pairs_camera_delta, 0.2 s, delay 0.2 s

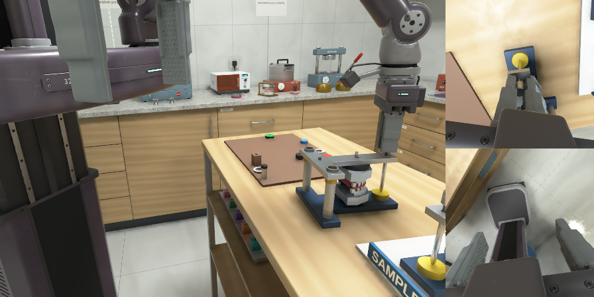R -69 -61 249, 3 94 33, -44 31 -85, 94. L 331 -8 589, 4 95 32, -25 32 -91, 13. Base. Camera 1187, -3 -94 -33

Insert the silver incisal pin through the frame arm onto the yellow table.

R: position x=+1 y=+0 z=+0 | L: position x=+0 y=+0 z=+0 rotation rx=+0.0 ry=-0.1 rz=+0.1 grip=+11 | base forward=+0 left=+0 turn_left=+0.0
